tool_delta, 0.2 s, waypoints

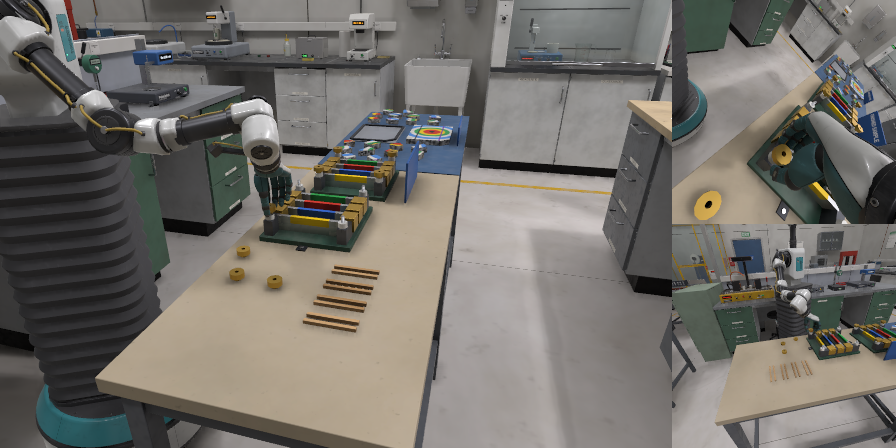R -169 445 1039, 0 100 0, 3 0 100, 34, tips 15 22 125, 21 72 125, 4 72 126, -12 72 122, -28 74 109. Base. Camera 1381, -1 43 90, 100 1 0

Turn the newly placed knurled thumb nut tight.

R500499500500500500499t500500500i500500500m500500500r500500500l500500500 B500500500
